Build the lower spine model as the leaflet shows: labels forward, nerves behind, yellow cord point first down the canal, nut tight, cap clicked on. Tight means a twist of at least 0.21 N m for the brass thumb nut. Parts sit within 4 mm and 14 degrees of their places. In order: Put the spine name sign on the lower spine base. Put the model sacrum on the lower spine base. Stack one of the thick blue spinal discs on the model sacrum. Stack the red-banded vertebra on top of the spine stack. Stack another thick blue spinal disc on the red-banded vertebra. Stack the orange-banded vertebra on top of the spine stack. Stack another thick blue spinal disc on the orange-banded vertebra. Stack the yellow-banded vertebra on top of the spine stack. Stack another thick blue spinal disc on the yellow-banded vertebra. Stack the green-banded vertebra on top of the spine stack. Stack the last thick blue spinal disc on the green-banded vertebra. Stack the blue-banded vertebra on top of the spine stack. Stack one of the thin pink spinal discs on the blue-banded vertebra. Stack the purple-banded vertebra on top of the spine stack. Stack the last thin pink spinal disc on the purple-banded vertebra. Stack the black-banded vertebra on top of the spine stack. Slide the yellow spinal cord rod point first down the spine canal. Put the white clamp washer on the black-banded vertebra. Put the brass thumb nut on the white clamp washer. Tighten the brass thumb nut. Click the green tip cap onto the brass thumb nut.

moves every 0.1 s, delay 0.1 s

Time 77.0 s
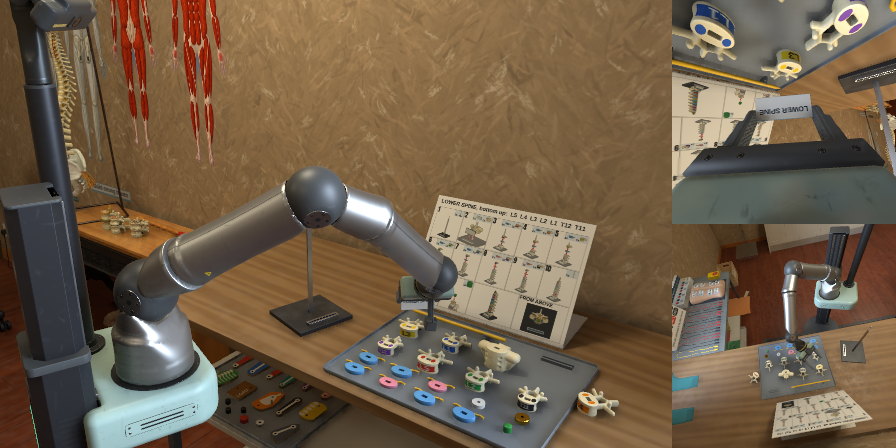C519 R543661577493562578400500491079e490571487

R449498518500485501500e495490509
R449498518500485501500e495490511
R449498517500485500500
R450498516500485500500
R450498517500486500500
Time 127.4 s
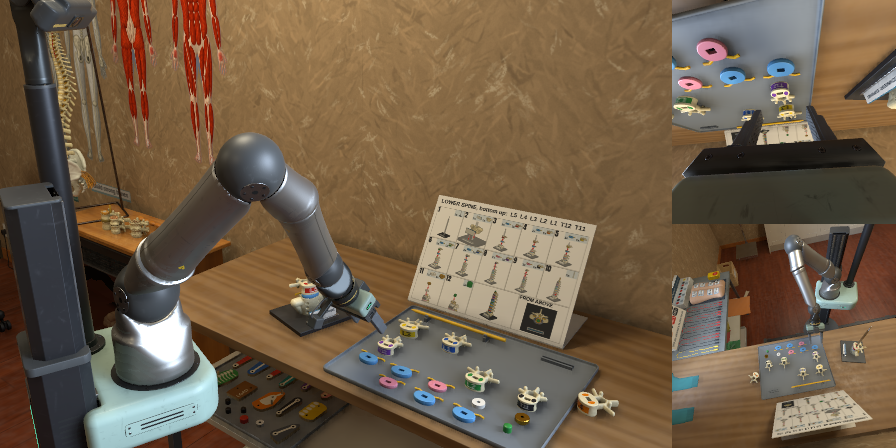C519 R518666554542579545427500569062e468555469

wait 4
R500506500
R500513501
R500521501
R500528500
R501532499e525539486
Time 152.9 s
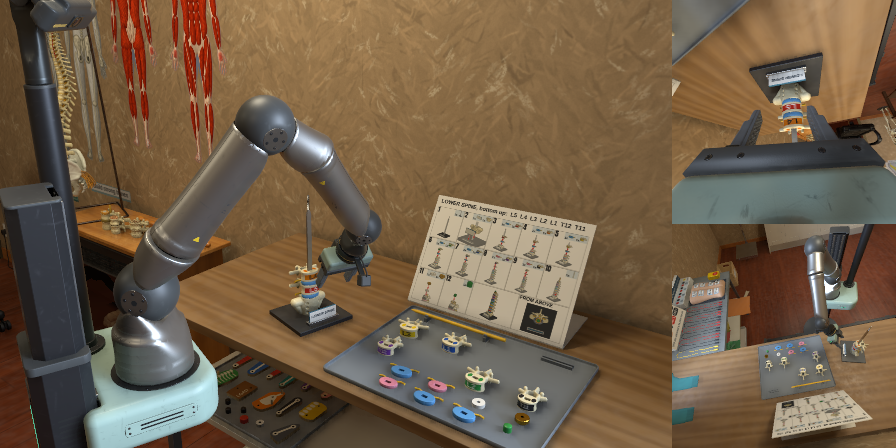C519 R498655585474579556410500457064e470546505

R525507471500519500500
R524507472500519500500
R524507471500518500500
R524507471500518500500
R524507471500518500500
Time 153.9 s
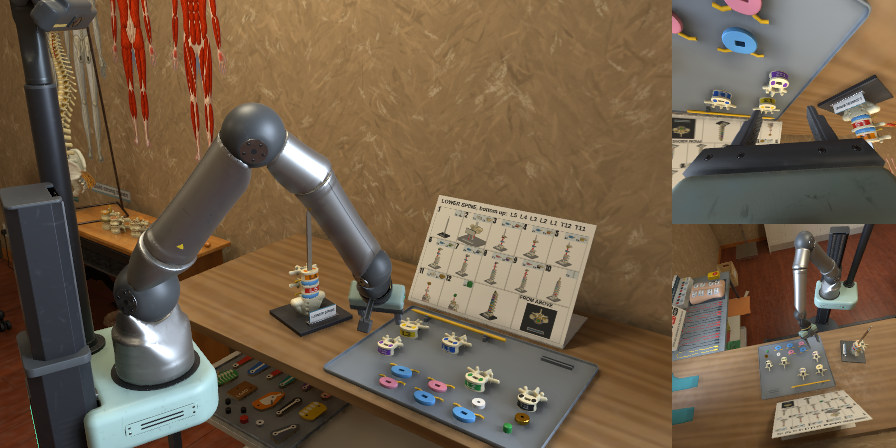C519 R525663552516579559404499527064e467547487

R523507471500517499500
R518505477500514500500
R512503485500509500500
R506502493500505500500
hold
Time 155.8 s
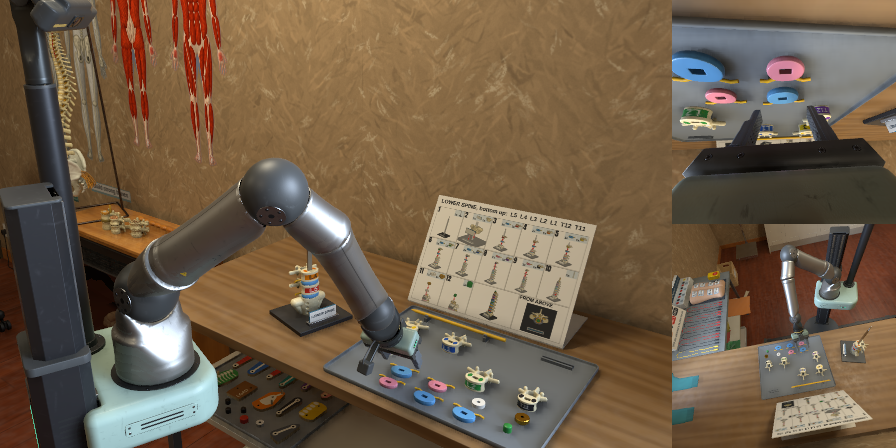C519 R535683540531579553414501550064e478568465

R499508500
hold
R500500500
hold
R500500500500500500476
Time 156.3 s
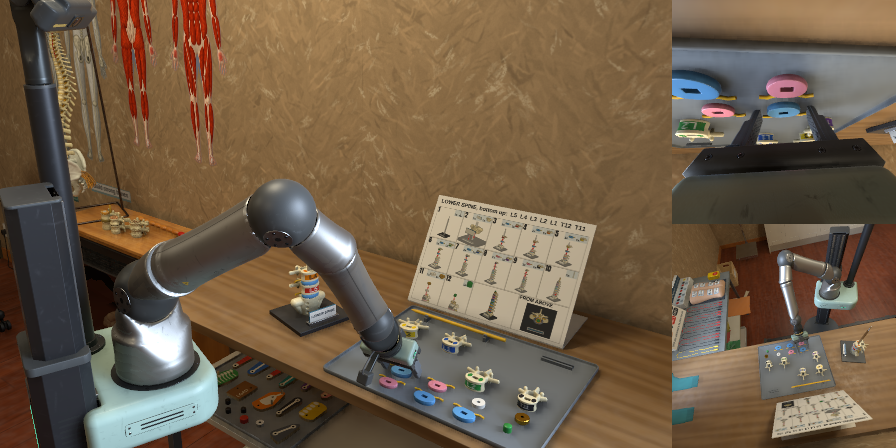C519 R535686540531579553414500550064e479570464

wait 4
R500500500500500500493
hold
hold
R500493500
R500485500
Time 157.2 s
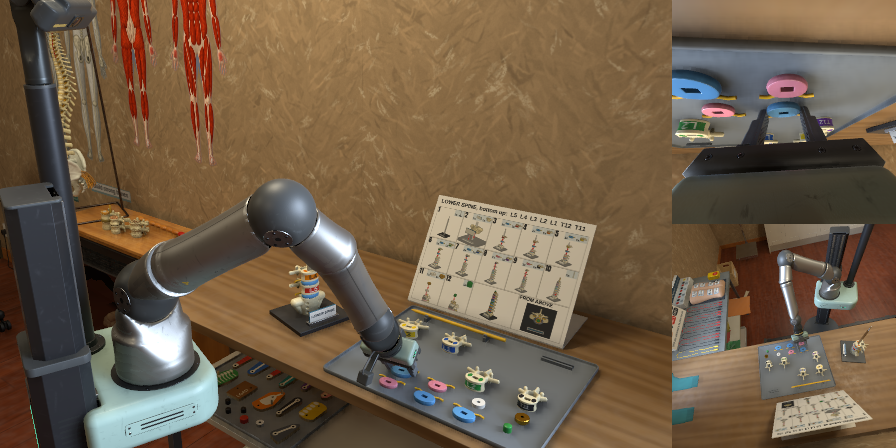C519 R535686540531579553414500550045e479571464

R499475502500499500500
R497466504500497500500e481459534
R493460509500494500500e477455543
R489458516500490500500e474460542
R483459522500486500500e473467538
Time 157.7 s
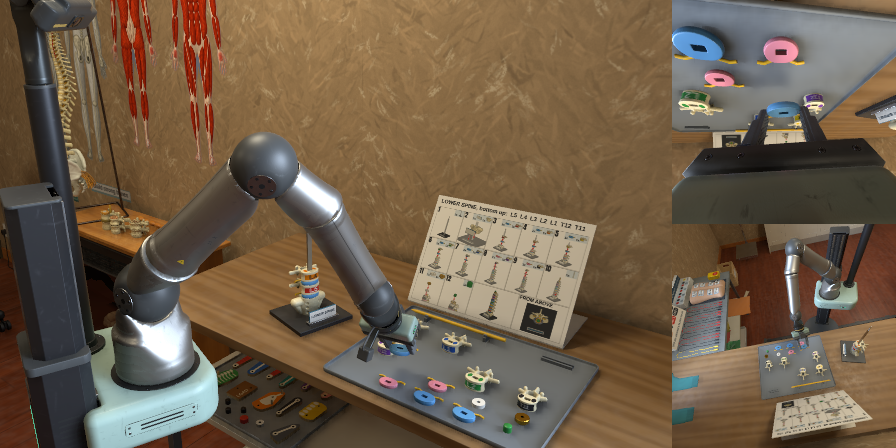C519 R532668543528579555410501544045e468549482

R479459526500483500500e473472533
R478459528500482501500
R478459528500482501500
R478460528500482500500
R478459527500481500500
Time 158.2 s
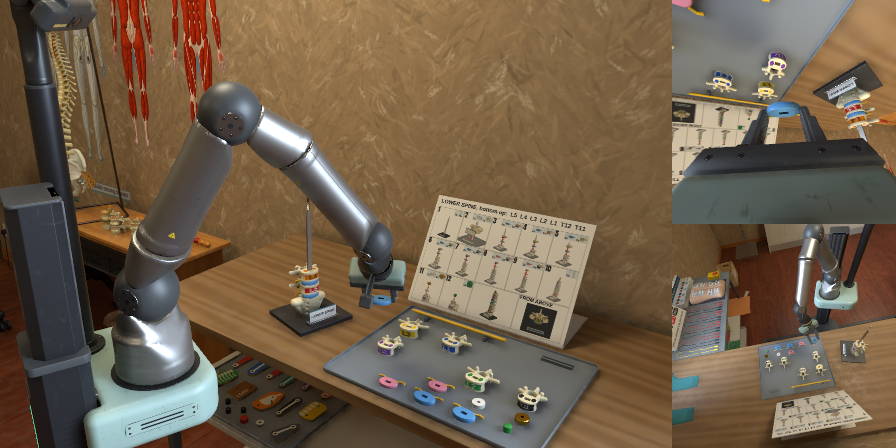C519 R522648556511579560401500517045e456538495

R477459528501481501500
R477459528501482500500
R478460527500482500500
R478460527500481500500
R478459527501481501500
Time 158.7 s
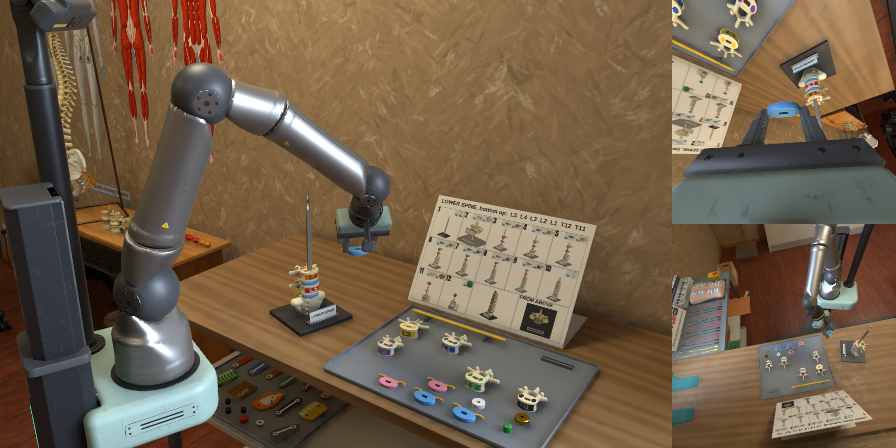C519 R509625571490579560402501482045e445533503

R477459527501482501500
R477461528500483500500
R475465531500483500500
R473473535500487501500
R471482538501491501500
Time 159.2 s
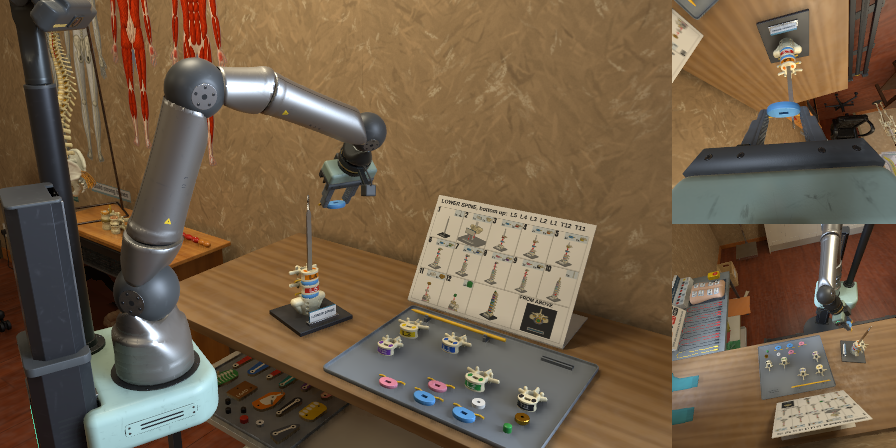C519 R495602589468579552415500448045e442531509

R472491538501494500500
R475498535
R482502526
R488502516
R495501507
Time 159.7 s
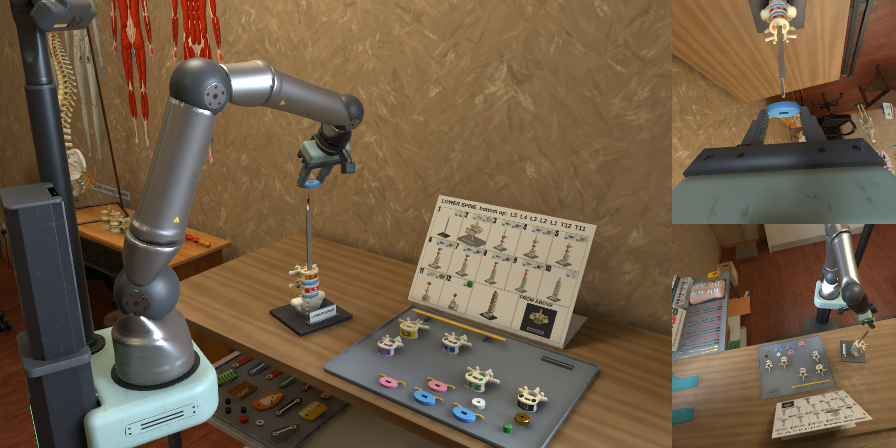C519 R482599606464579550419500442045e442532513

hold
hold
hold
hold
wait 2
R500505500
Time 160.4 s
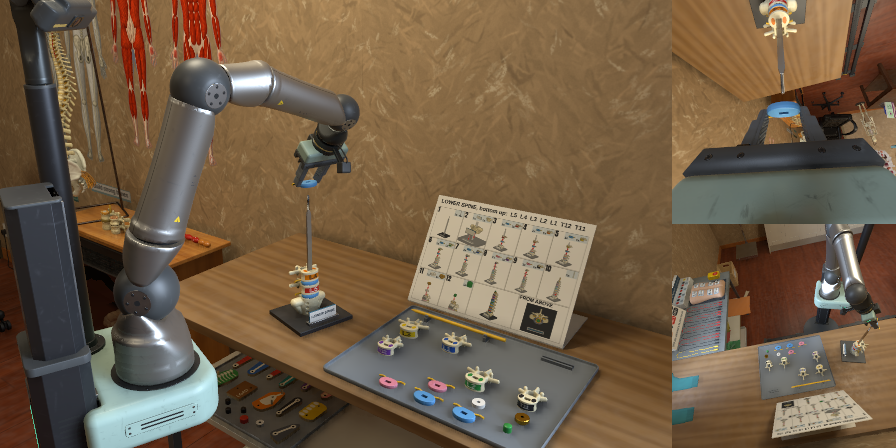C519 R481599608464579550419500442045e442532513

R499511500499500500500
R500513500
R500512500
R500510500
R500506500
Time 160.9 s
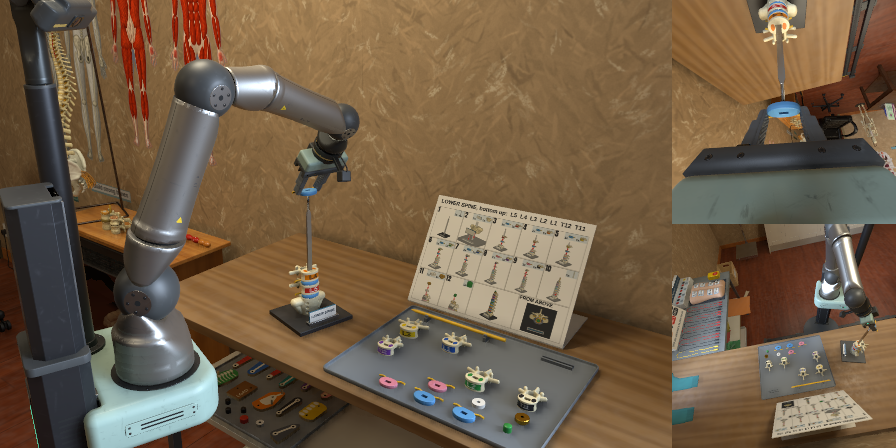C519 R481604608464579550419500442045e444532514

R500503500
hold
R500500500
hold
R500500500
R500505500
R500512500
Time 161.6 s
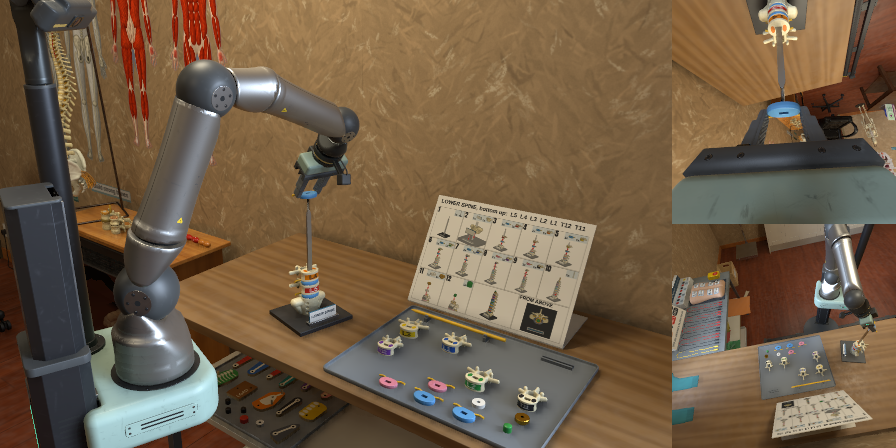C519 R481606608464579550419500442045e445533514

R500523500
R500532500
R500538500
R500540500
R500540499
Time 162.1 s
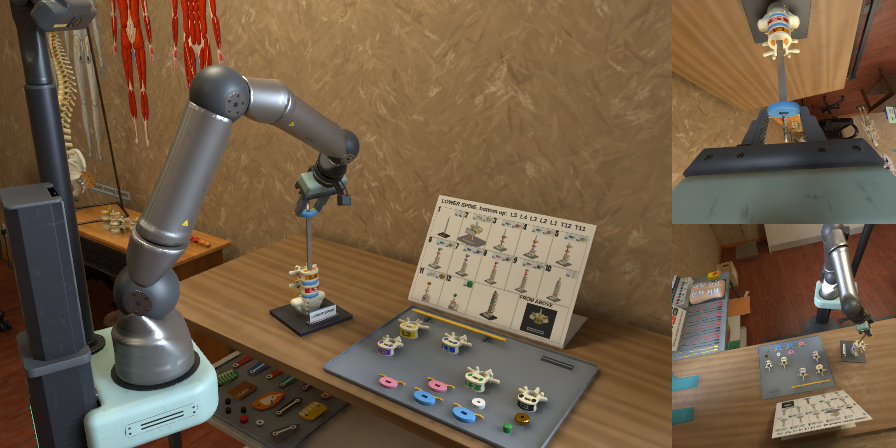C519 R481622608464579550419500442045e453536514

R500540499
R500541500
R500540500
R500537500
R501532500
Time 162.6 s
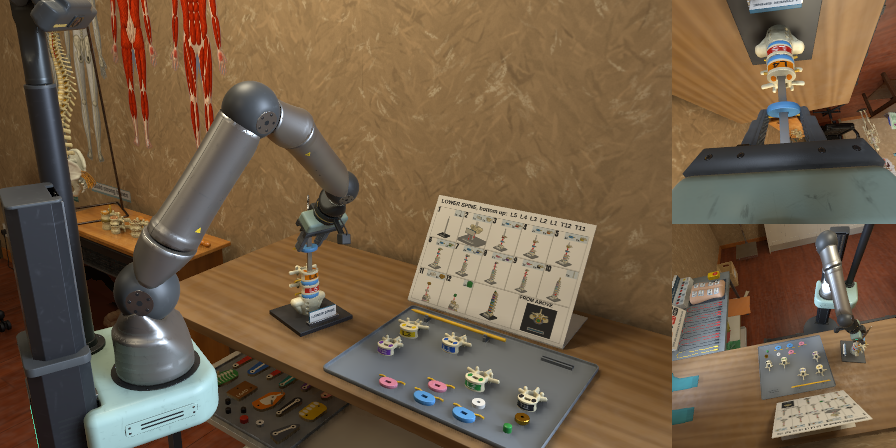C519 R481642608464579550419500442045e464542516

R500524500
R500514499
R500506499
R500502500
hold
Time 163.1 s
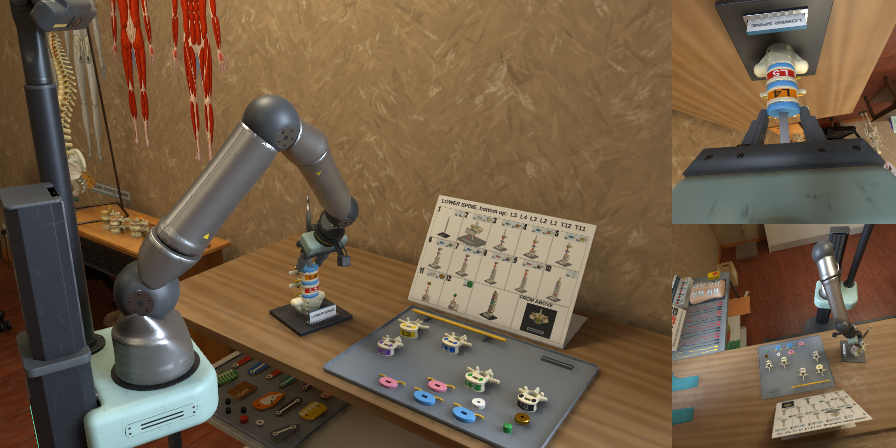C519 R481653607464579550419500442045e471548517

hold
R500500500500500500518
hold
hold
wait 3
R504499495
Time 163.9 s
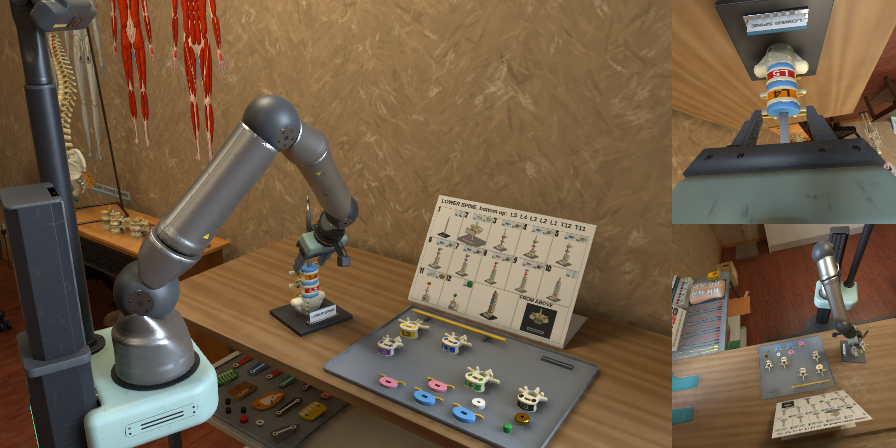C519 R481654608464579550419500442063e471548517

R508497489
R515494480
R521493473500501500500
R527496472500505500500
R531500476500510500500
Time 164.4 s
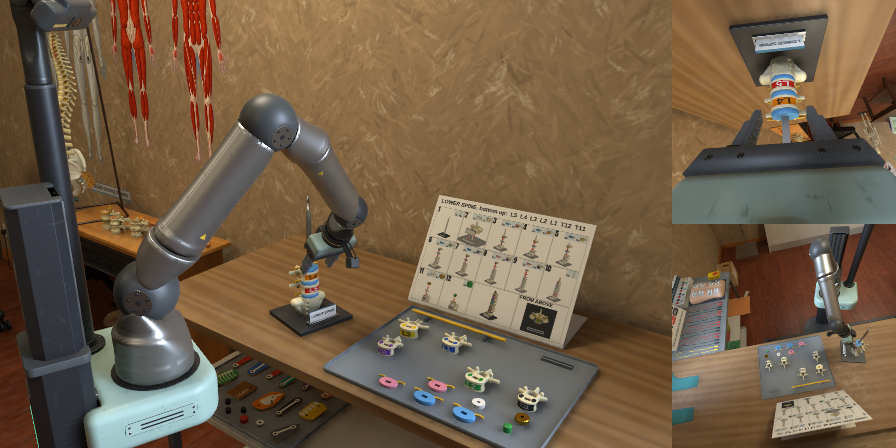C519 R487651599465579550418500443063e470546512

R532504484500514500500
R530507490500517500500
R529509494500518500500
R528509494500518500500
R529508494500518500500
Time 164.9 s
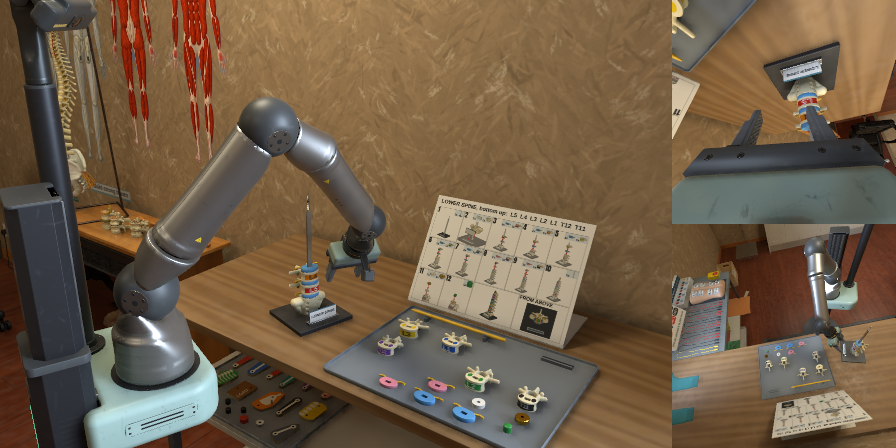C519 R506654591481579558405500470063e472548506

R528508494500518500500
R529508493500518500500
R528509493500518500500
R528508494500518500500
R528508493500517499500
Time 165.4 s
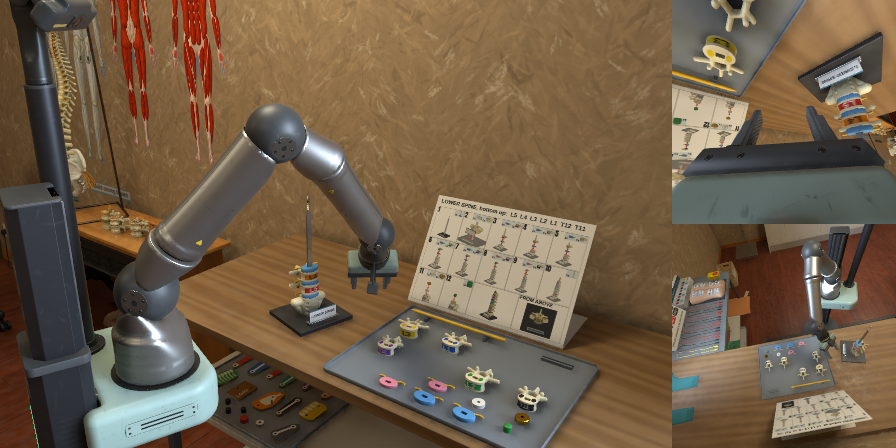C519 R520658587500579561400499500063e474550504

R528509493500517499500
R529509493500518500500
R529508493500518500500
R527507492500517500500
R521506494500514500500
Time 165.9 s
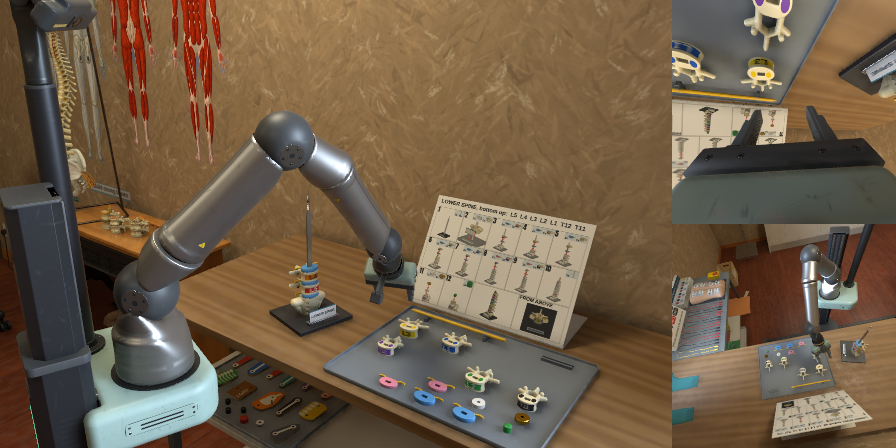C519 R537663583522579557407499537063e478553506

R515505496500510499500
R508502498
hold
hold
hold
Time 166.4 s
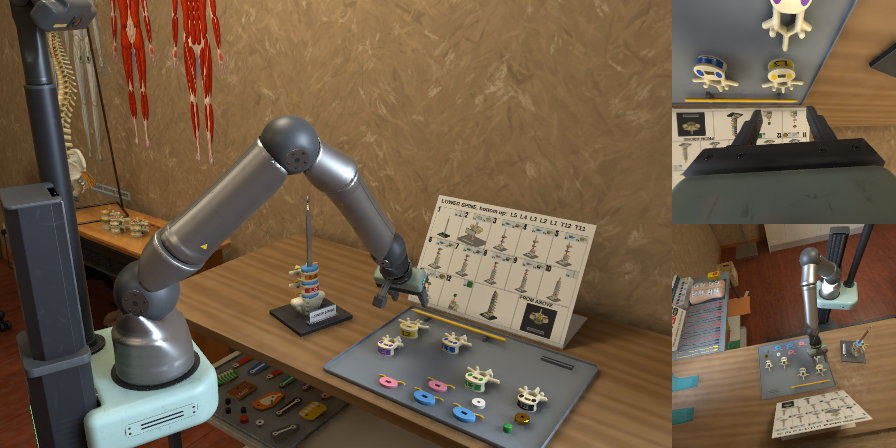C519 R543665581529579554412500547063e479554506

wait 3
R500506500499501500500
R500513500
R500522501500501501500
R501529500
R501532500500501500500
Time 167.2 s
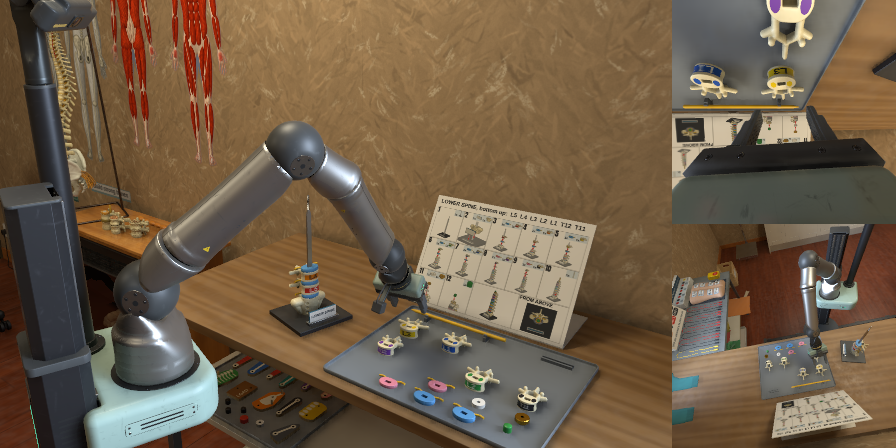C519 R543671582530579554413500549063e483558505

R500530500
R500523499500501500500
R500515500
R500507500
R500502500
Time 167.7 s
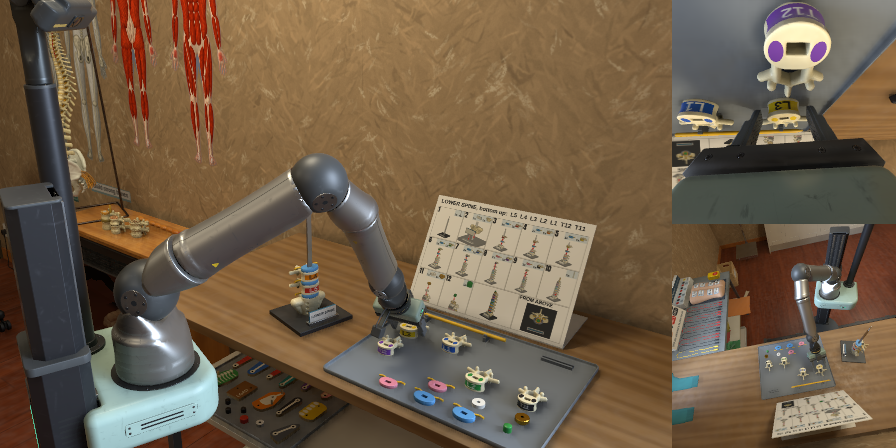C519 R543685582530579553413500550063e492571501

hold
hold
R500500500500500500476
hold
hold
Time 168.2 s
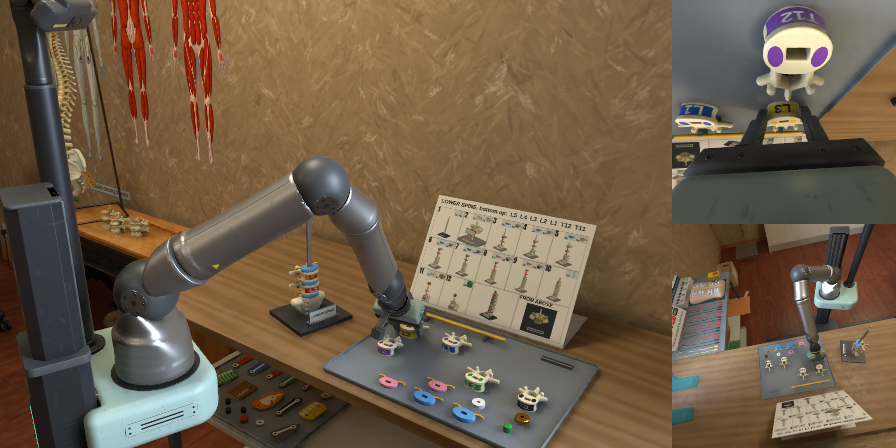C519 R543685582530579553413500550044e492571500

hold
hold
R500500500500500500492
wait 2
R500494500
R500486500
R499475500500499500500
R497466501500498500500
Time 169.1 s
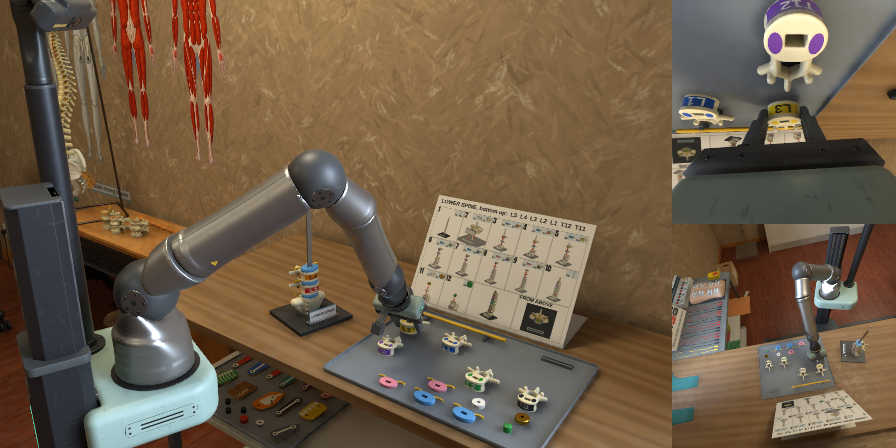C519 R543681582530579553413500550044e490568501

R492460504500495500500
R488459506500491500500e471468514
R484459508500486500500
R480458509500483500500
R478459510500482500500
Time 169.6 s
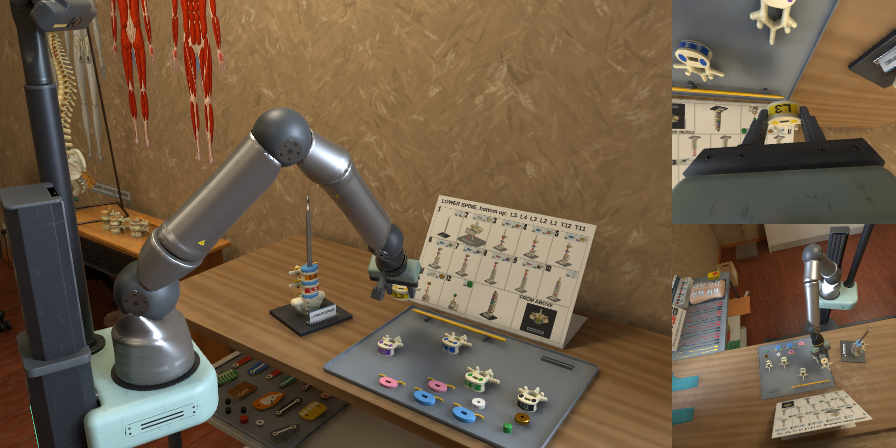C519 R537659585521579558406500534044e476551507

R477460510500482500500
R477460510500482500500
R478460509500482501500
R478460509500482501500
R478460509500482500500
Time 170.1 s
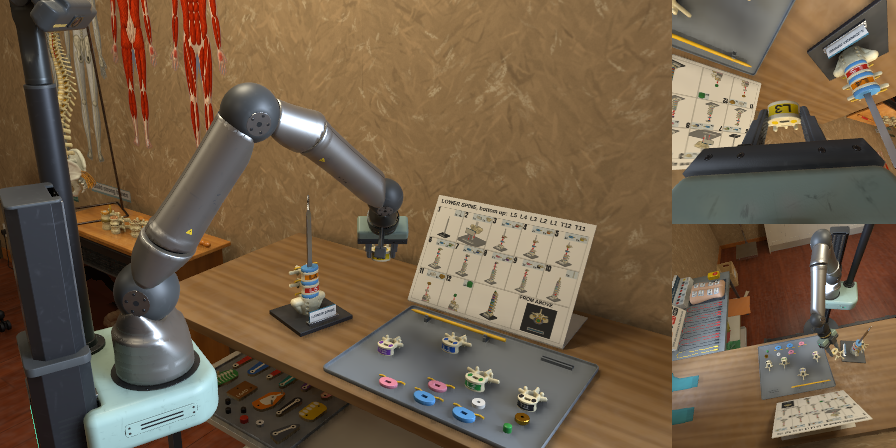C519 R524636590500579561400500500044e463542509

R477460509500482500500
R478460509501482501500
R478460509501482501500
R477460509500482500500
R474461510500482500500
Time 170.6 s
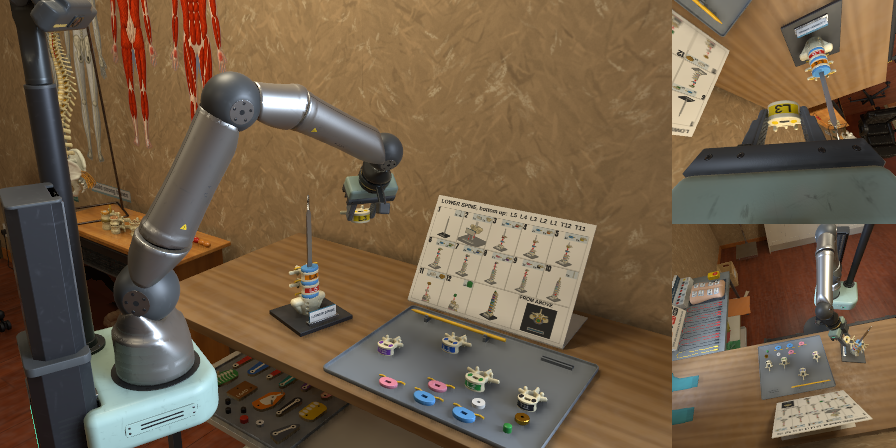C519 R511614594480579558406500467044e455537510

R471463512500483500500
R464470515500486500500
R458479518500489501500
R458490519500494501500
R462498518501498500500
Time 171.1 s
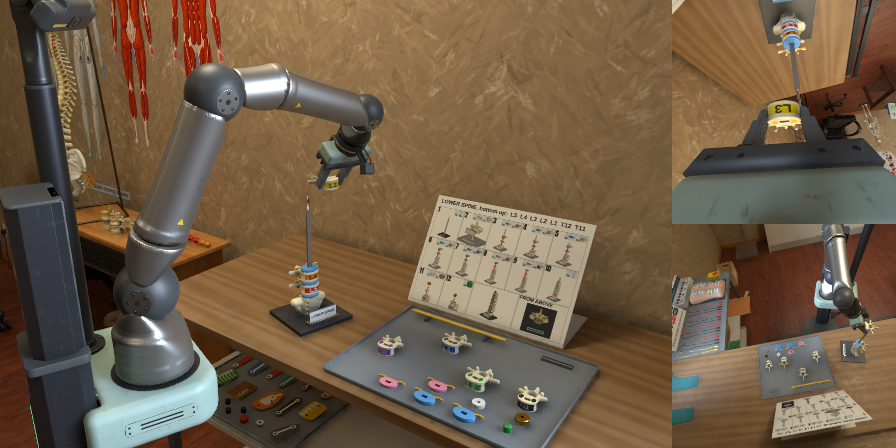C519 R492598602465579550418500443044e448534513

R472501513501499500500
R483501507
R494501503
hold
hold
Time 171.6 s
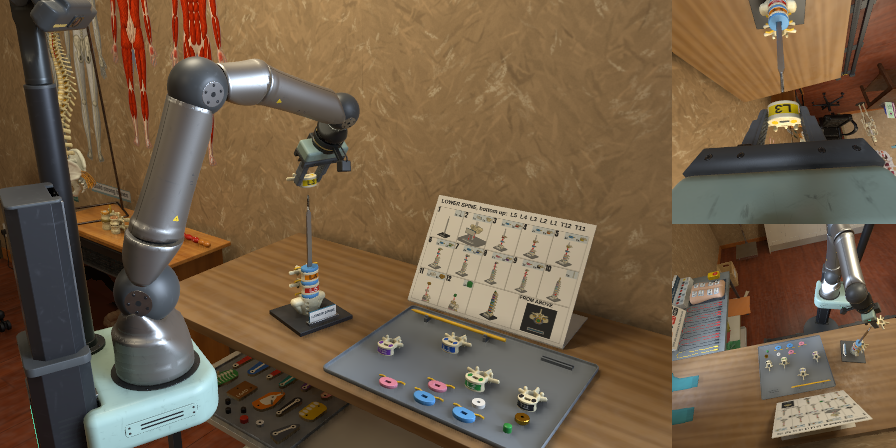C519 R481598607465579550418500442044e441531514

R500500500
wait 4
R500506500
R500512499
R500513500
R500511500
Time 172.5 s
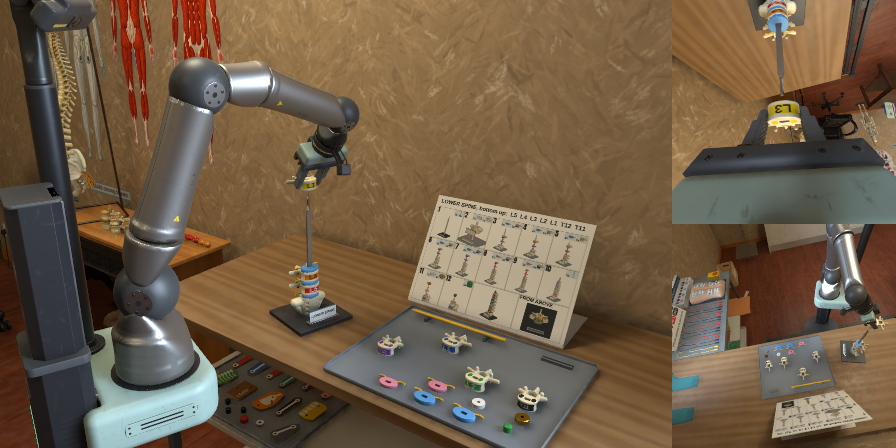C519 R481601607464579550418500442044e442532514

R500509500
R501506500
R500503500
hold
hold
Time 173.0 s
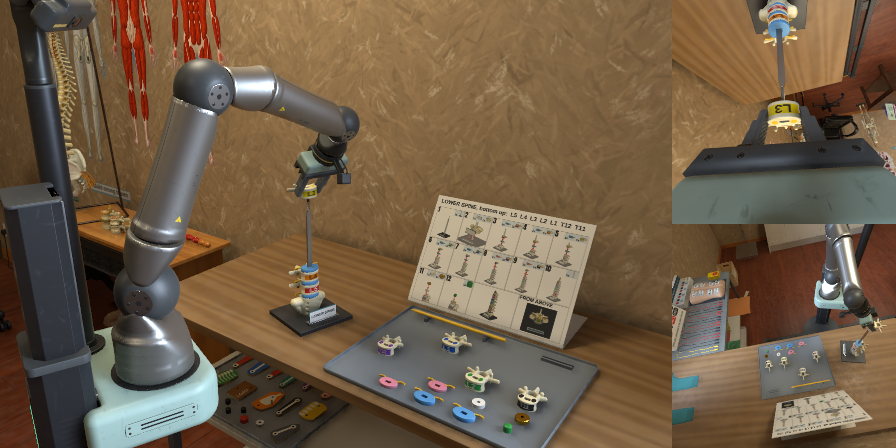C519 R481605607465579550418500442044e443532514

hold
R500507500
R500516500
R501528500
R500537500
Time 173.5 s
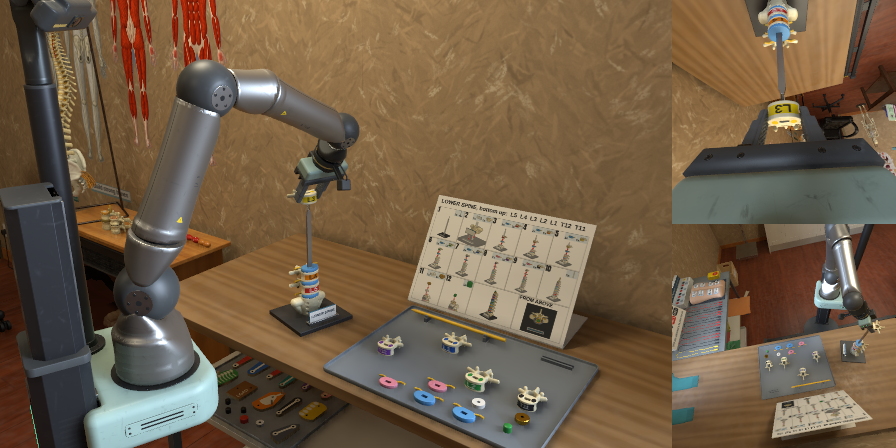C519 R481610607464579550418500442044e445533515

R500543500
R500545499
R500545499
R500544500
R500542500
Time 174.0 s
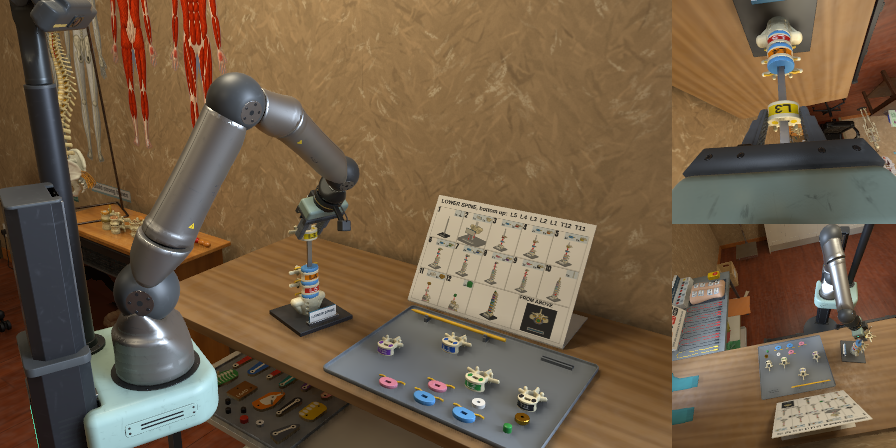C519 R481634607464579550418500442044e456538516

R500539500
R500529499
R500518500
R500508500
hold
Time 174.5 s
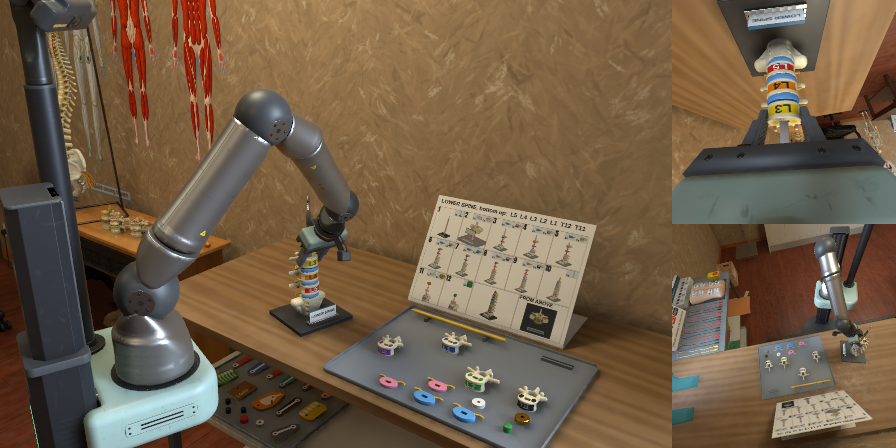C519 R481650607464579550418500442044e468545518

hold
R500501500500500500518
hold
hold
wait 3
R504498495
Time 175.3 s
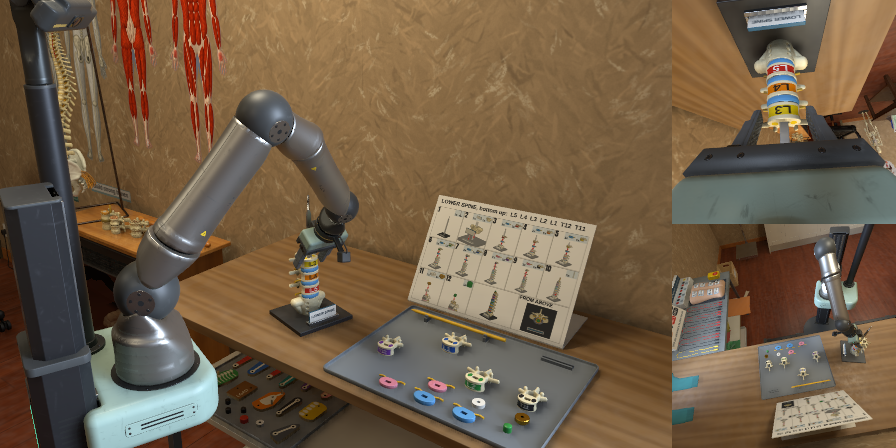C519 R481651607464579550418500442062e468546518

R508497489
R515494479
R521493472500501500500
R524495466500504500500
R525499464500508500500
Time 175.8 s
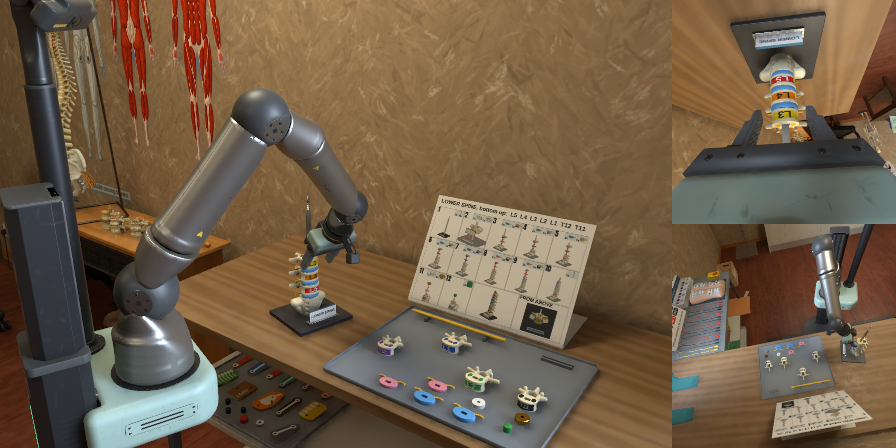C519 R489648597465579551418500443062e466544511

R526503464500512500500
R525507465500516501500
R525509466500518500500
R524509465499518500500
R524509465499517500500
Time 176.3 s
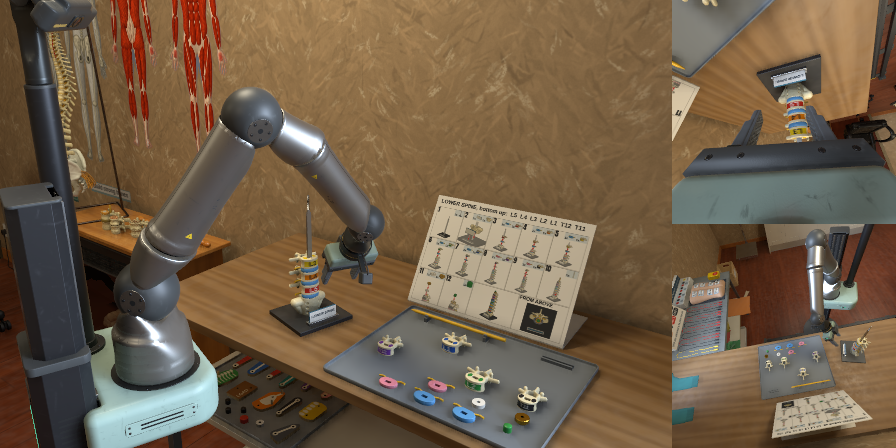C519 R501650579478579558406500465062e464542502

R524509465500517500500e496499487
R524509466500518500500
R524509466500518500500
R525509465500518500500
R525509464500518500500
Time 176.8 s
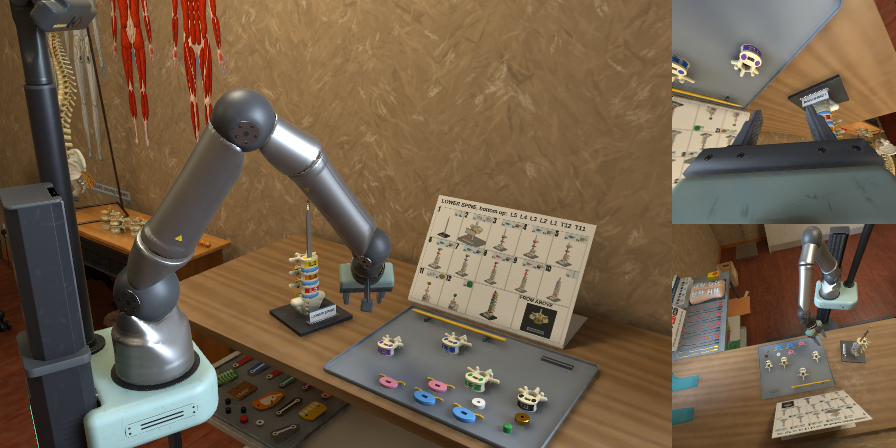C519 R516656558501579562400500501062e462543492

R524509464500518500500
R524509464499517500500
R524509465499517500500
R525508464500518499500
R525508463500518499500
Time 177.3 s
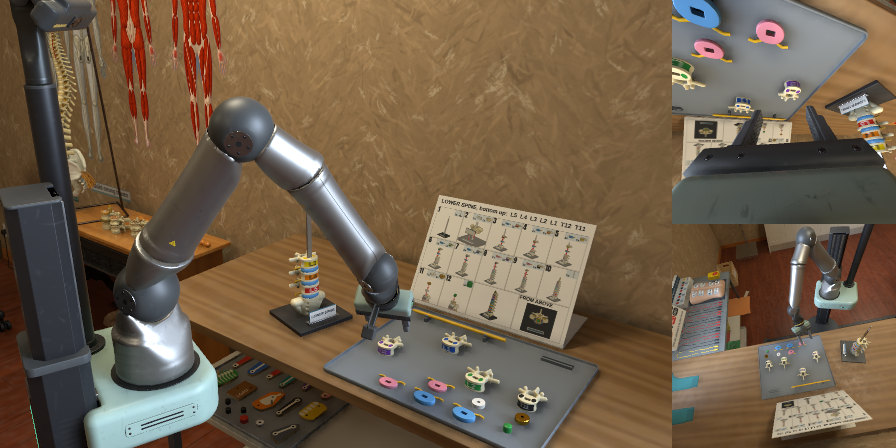C519 R530661538521579558406500535062e463545483

R524509464500518500500
R523509466500517500500
R521508467500516500500
R516505475500512500500
R511503484500508500500
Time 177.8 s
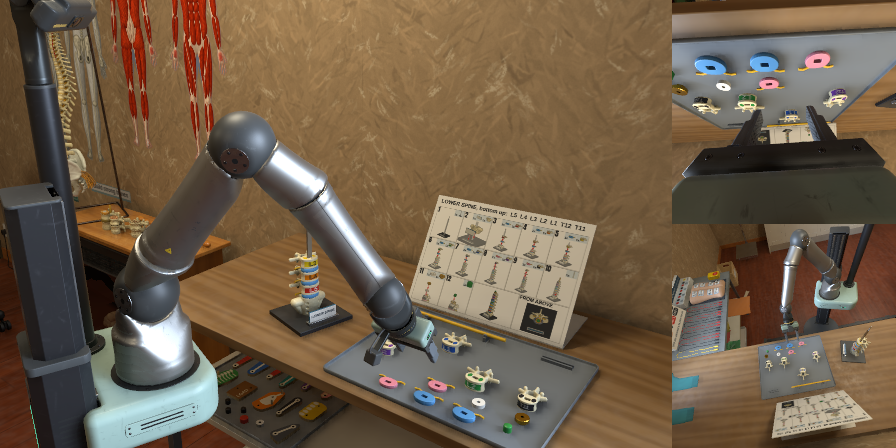C519 R541665520537579549420499561062e464549476

R505502492
hold
hold
hold
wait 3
R500506500
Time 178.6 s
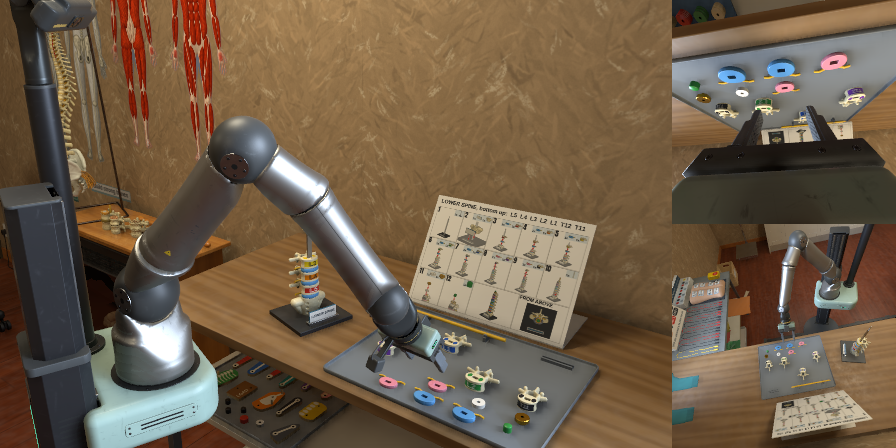C519 R544666516540579546425499566062e465550475

R500512500499501499500
R500521500
R500529501500500500500
R501532500
R500530500
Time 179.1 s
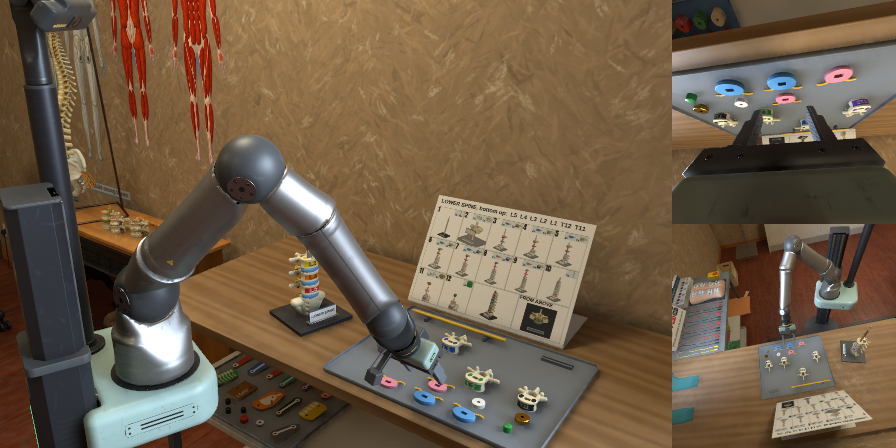C519 R544675516541579546425500567062e469557467

R499523500
R500515500
R500507500
hold
hold
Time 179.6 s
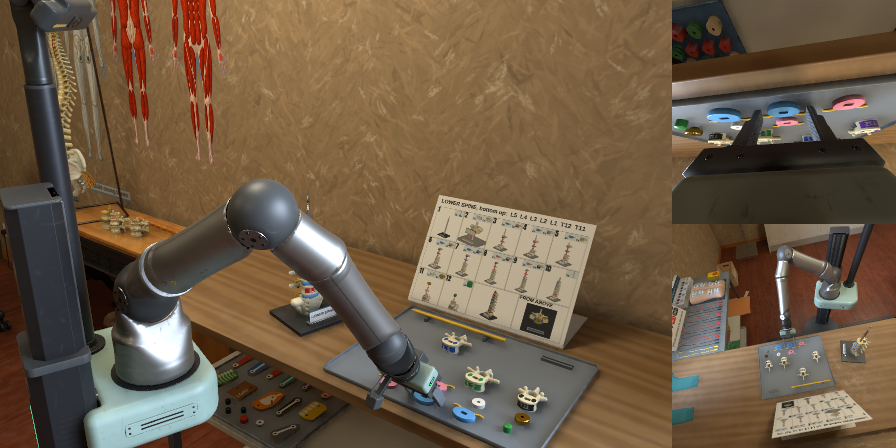C519 R544686516541579546425500567062e473569457

R500500500500500500478
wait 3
R500500500500500500493
hold
hold
R500494501
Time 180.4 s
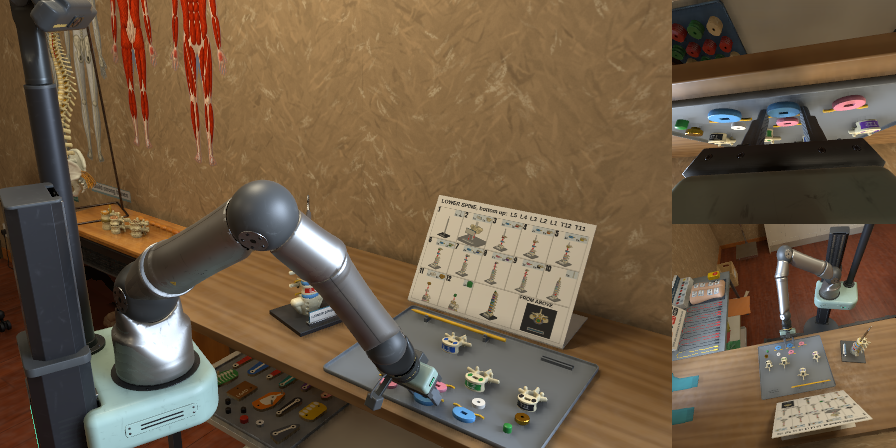C519 R544686516541579546425500567045e473569457

R500486501
R499476501500499500500e492471526
R497468503500498500500e488463536
R493463511500495500500
R489463518500491500500
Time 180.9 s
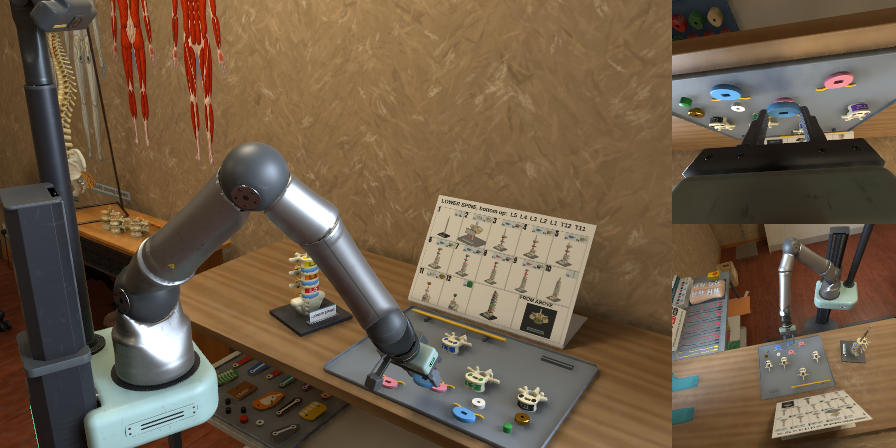C519 R543674518540579547424500565045e469558467

R484464525500487500500
R479466531500484500500
R477467533500483501500
R477467534500482501500
R477466534500482500500
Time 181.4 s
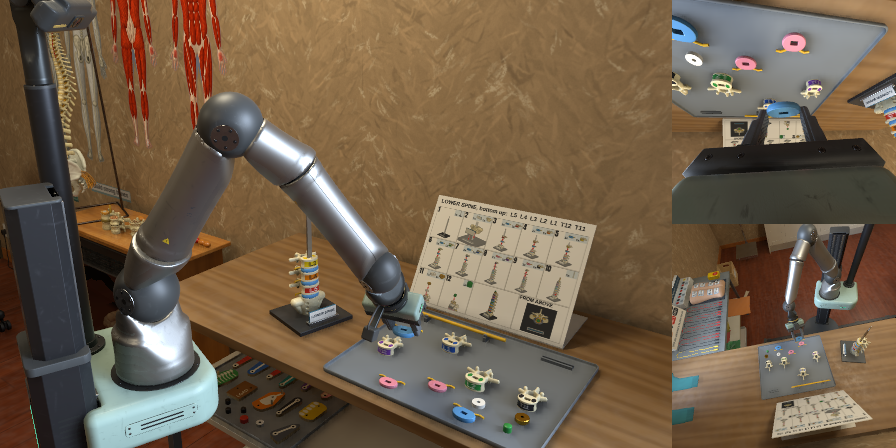C519 R533654533526579556409500542045e459542485

R477466534500482500500
R477467533501482500500
R477467533501482500500
R477467533500482500500
R477467534500482501500
